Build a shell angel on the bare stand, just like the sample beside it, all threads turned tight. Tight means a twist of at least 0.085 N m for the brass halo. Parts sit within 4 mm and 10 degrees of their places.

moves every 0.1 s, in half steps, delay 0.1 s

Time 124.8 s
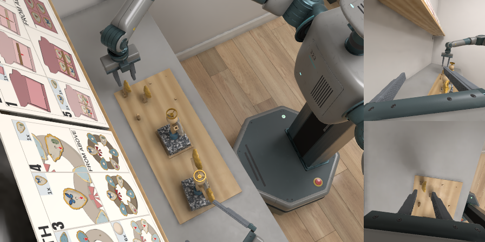C567 R446817430499600499589502546048e501728494 L513778293421507561558477578128e648795253

hold
hold
hold
hold
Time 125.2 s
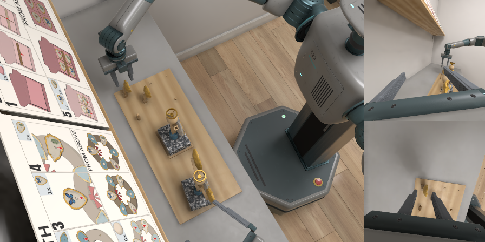C567 R443819431498600499589502546048e500729493 L513777293421507561558477578128e648795253

hold
hold
R503498499
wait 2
R502520501
R502546501e489522483
R502574501
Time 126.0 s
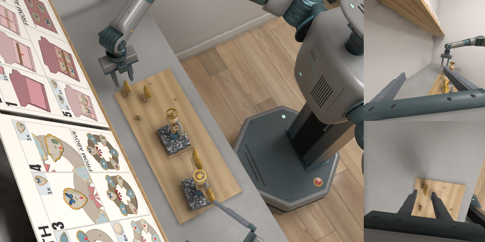C567 R443820431498600499589502546048e500730493 L513777293421507561558477578128e648795253

R500588500
R500584500
R500572500
R502556501
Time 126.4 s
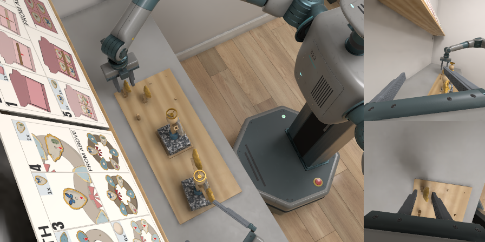C567 R443832431498600499589502546048e499735491 L513778293421507561558477578128e648795253

R502544501
R502528501
hold
hold
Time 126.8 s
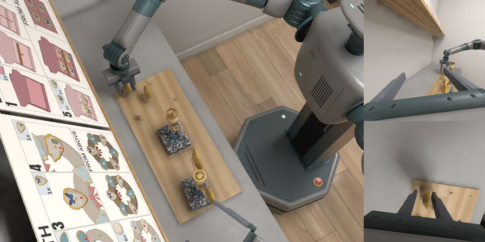C567 R443840431498600499589502546048e498739490 L513777293421507561558477578128e648795253

hold
R503498502500500500460
R502498504500500500460
R501498503500500500470
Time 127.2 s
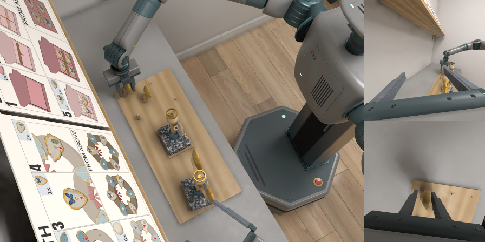C567 R443840431498600499589502546030e498740490 L513777293421507561558477578128e648795253

hold
hold
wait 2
R502478501
R503458502
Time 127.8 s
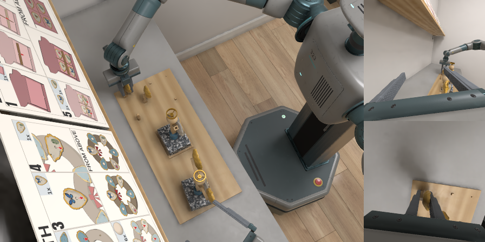C567 R443840431498600499589502546026e498740490 L513777293421507561558477578128e648795253

R508446496497500498500
R518446488491500496500
R536446471481500489500
R552440455472500484500
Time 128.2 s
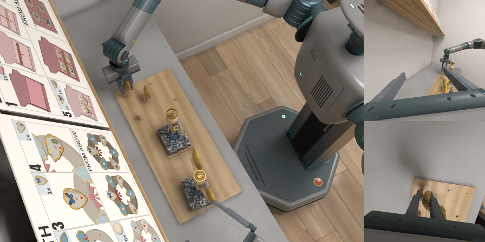C567 R444833430499600497589502546026e498737491 L513777293421507561558477578128e648795253

R569432440464500478500
R581428434461500476500e515496542
R587422428456498476500
R588420429456498476500
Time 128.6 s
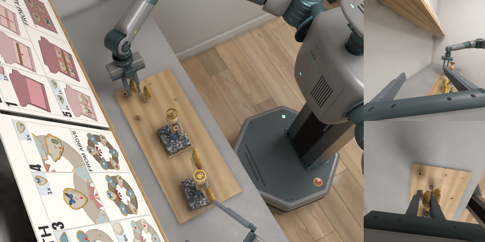C567 R454824421509597479589501546026e500736497 L513777293421507561558477578128e648795253

R589418428455498474500
R590418430455500474500
R590418430455500474500
R590418430455500474500
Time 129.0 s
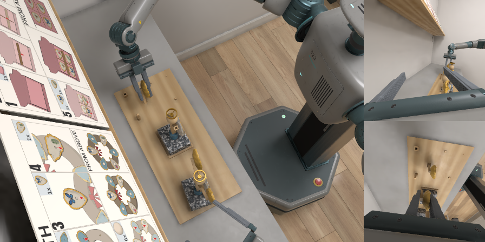C567 R468812410521588458589501546026e503736505 L513777293421507561558477578128e648795253

R589418432455500474500
R587420435457500474500
R574432446464500478500
R561448456471498483500
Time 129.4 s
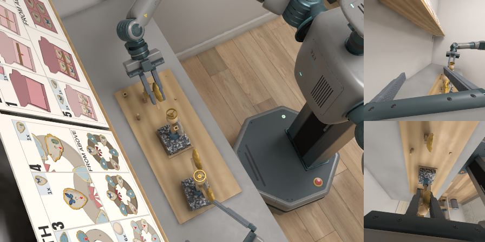C567 R481800399532573440589500546026e505740511 L513777293421507561558477578128e648795253

R538468472481500489500
hold
R509492494495500497500
hold
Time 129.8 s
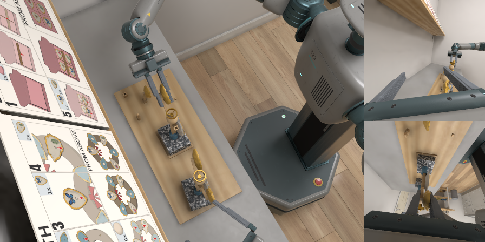C567 R487795395536565433589499546026e506743513 L513777293421507561558477578128e648795253

hold
R503498502
hold
hold
hold
R503498502
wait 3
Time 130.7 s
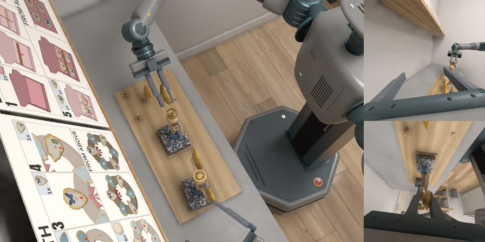C567 R487795395536564433589499546026e506743513 L513777293421507561558477578128e648795253

hold
R503502499
R505504496499498502500
R506508492
R507508490
R507508490
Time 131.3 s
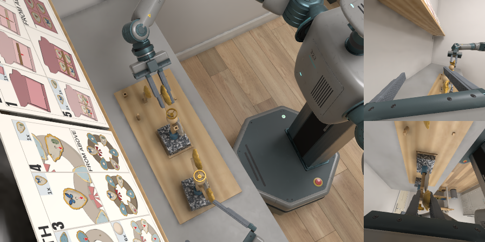C567 R487795394537564433588499547026e506743513 L513777293421507561558477578128e648795253

R508508491
R507508493
R507508493
R506508492
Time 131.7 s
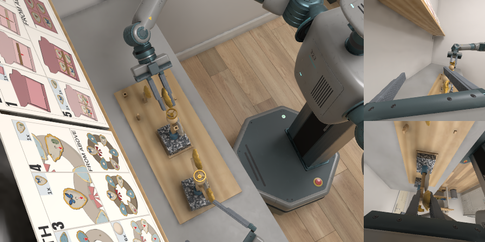C567 R488797392537564433588499547026e506744512 L513777293421507561558477578128e648795253

R506508492
R507508490
R506508492
hold
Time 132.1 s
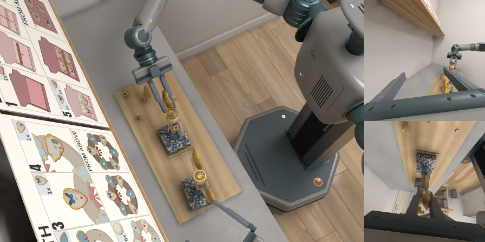C567 R489799391537564433588499547026e505745511 L513777293421507561558477578128e648795253

R504502498
hold
hold
hold
R502500501500498500514
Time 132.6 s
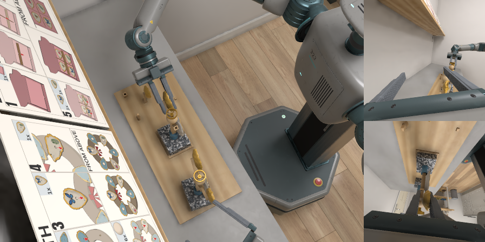C567 R489799390536564432588500547026e505745510 L513777293421507561558477578128e648795253

hold
hold
hold
hold
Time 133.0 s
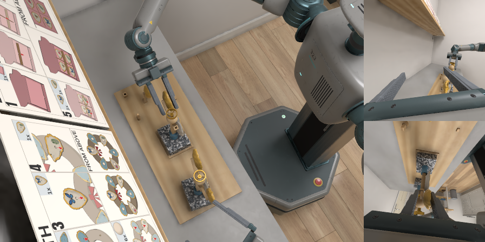C567 R489799390537564433588499548040e505745510 L513777293421507561558477578128e648795253

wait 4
R502498501
hold
hold
R493482517
R482464534
R473448552e515474524
R469442561502500501500e515474524
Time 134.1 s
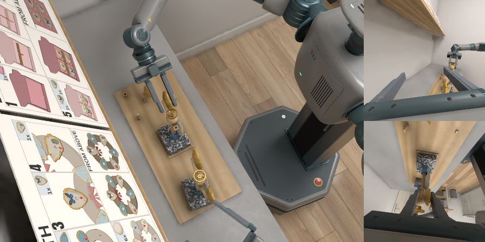C567 R488797392537564433588499548040e505744511 L513778293421507561558477578128e648795253

R469454561506500502500e514476522
R469474557511500505500e508478510
R464506560521500512500e505476503
R458534566531502518505e501474496
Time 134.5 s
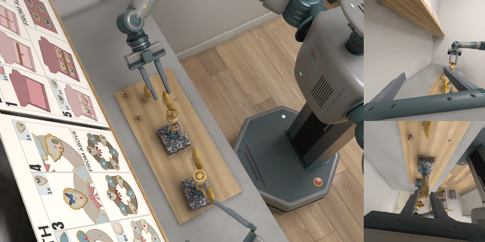C567 R483790401536567435588499548040e507741515 L513777293421507561558477578128e648795253

R451556573539502524500e500472493
R448568578544502524500e497470486
R445574579547502527500
R445576579547502527504
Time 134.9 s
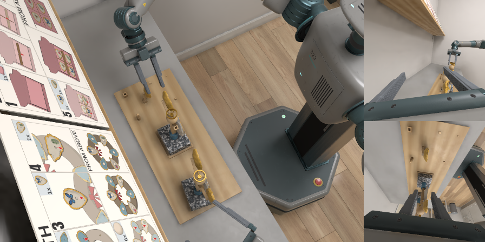C567 R475799412527582449588500547045e508736515 L513777293421507561558477578128e648795253

R445580574549502528500
R448580571548502529500
R454576558543502526500
R462564547536502522500
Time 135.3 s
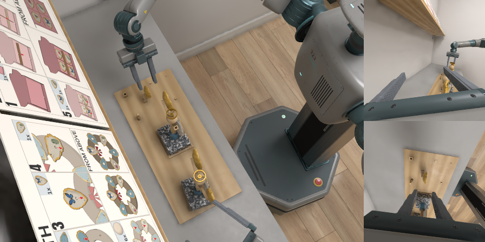C567 R467811423514595471589501546049e507733511 L513777293421507561558477578128e648795253

R476542529524502514500
hold
R497508508
hold
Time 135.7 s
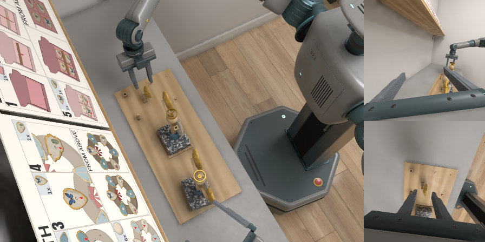C567 R462818427507598483589502545049e505732508 L513778293421507561558477578128e648795253

hold
hold
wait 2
R502522497
R504548493
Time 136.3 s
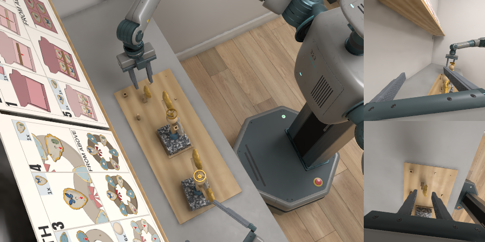C567 R463818428506598484589502545049e505732507 L513777293421507561558477578128e648795253

R506578487
R506592484499500502500e482538473
R506590484
R506578487
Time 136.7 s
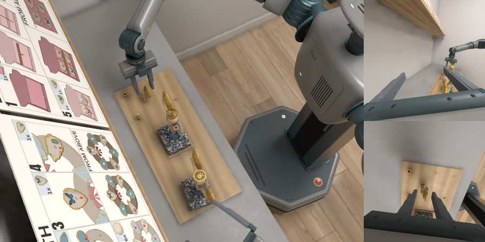C567 R463830426506598484589502545049e503736505 L513777293421507561558477578128e648795253

R506560492
R506546494
R502528497
hold
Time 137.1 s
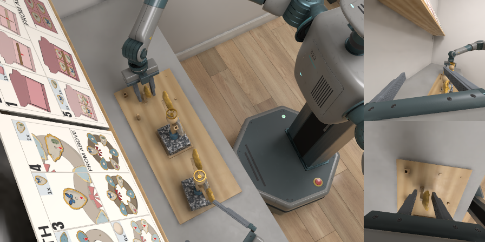C567 R464839424506598483589502546049e502740503 L513777293421507561558477578128e648795253

hold
hold
R502498501500500500460
R502498501500500500460
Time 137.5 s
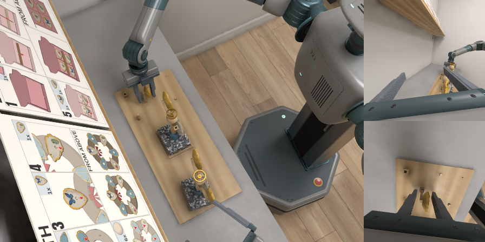C567 R464841424506598483589503545049e501741502 L513777293421507561558477578128e648795253

R502498501500500500461
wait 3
R502474501
R501450498
R499424487
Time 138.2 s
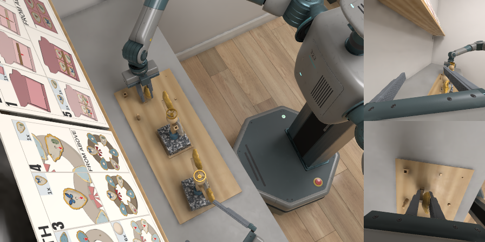C567 R464841424506598483589502546026e501741502 L513778293421507561558477578128e648795253

R497410469
R494412441501500503500
R492416415508500503500
R489420394517500507500
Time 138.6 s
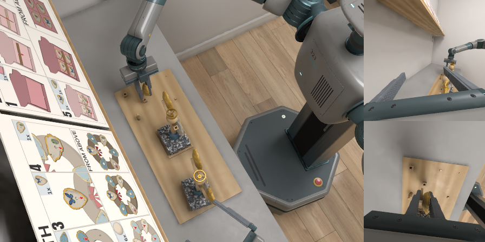C567 R463829420505598483589503545026e502736501 L513777293421507561558477578128e648795253

R492424386527500511500e475432346
R498428381533500515500
R505430381537500517500
R515432380538502518500
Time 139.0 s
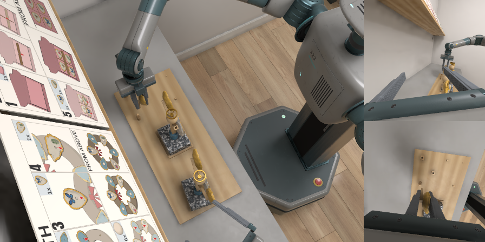C567 R461817403502600494589501546026e498727481 L513778293421507561558477578128e648795253

R524436381540502519500
R536438385539500521500
R551442388539500521500
R569442397538500518500
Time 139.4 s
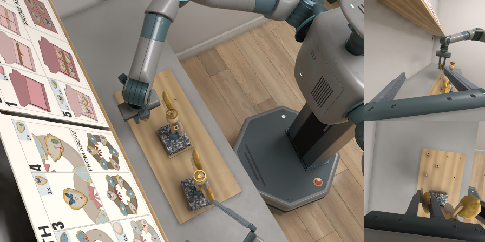C567 R464808385492599515589500545026e500718452 L513778293421507561558477578128e648795253

R587446409538500518500
R606452431538500518500
R619458452538500518500
R627468479537500517500
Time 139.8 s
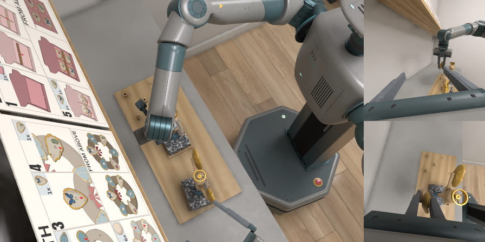C567 R476799370482592534589500545026e508712426 L513778293421507561558477578128e648795253

R624476499535502516500
R605488515530502513500
R580494525523502508500
R550498522
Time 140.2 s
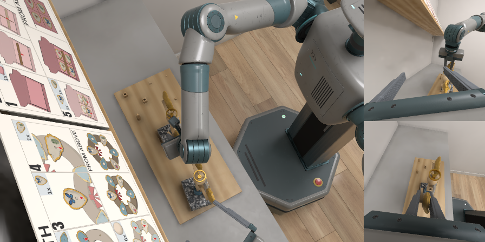C567 R494795367474582551589500545026e517707412 L513777293421507561558477578128e648795253

R526500515508500503500
hold
hold
R501498503500500500500
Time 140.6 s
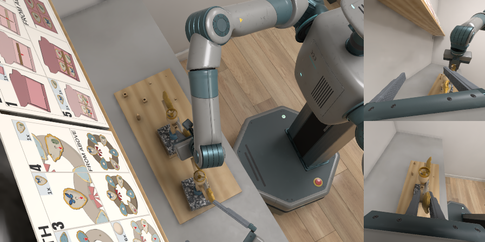C567 R500795369472578556589499545026e520706409 L513778293421507561558477578128e648795253

hold
hold
R498500506
R496502509499500497500
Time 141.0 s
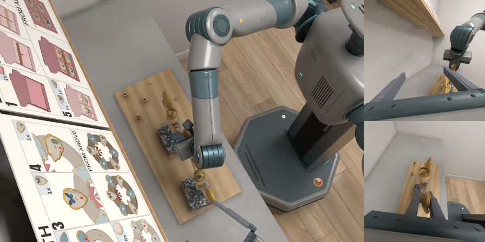C567 R500795369472578556589499545026e520706409 L513778293421507561558477578128e648795253

R495506511
R494508513
R496508514
R497508512
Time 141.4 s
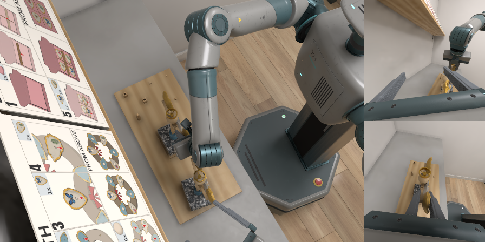C567 R499796370473579556589498545026e519706410 L513778293421507561558477578128e648795253

R498508513502500501500
R497510512503500502500
R497510512
R497510512503500502500
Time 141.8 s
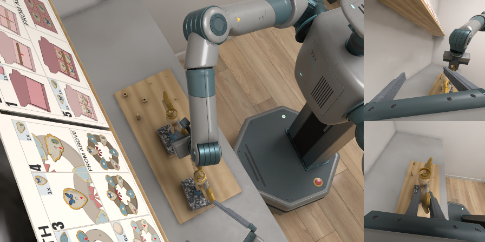C567 R499798372473578556589498545026e518707411 L513777293421507561558477578128e648795253

R498510513
R498508513
R498506511
R500502507500500500500
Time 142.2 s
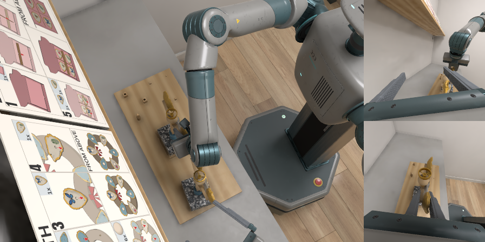C567 R498800373472577558589499545026e518708411 L513778293421507561558477578128e648795253

hold
hold
R501500503500500500514
hold
hold
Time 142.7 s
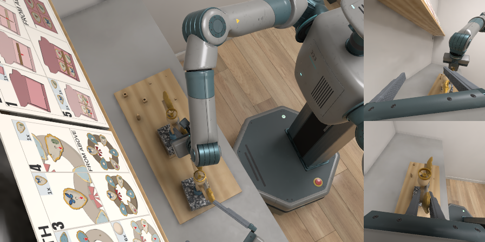C567 R498800374472577558589499545031e518708411 L513778293421507561558477578128e648795253

hold
hold
R502498504
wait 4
R508480488
R515460474
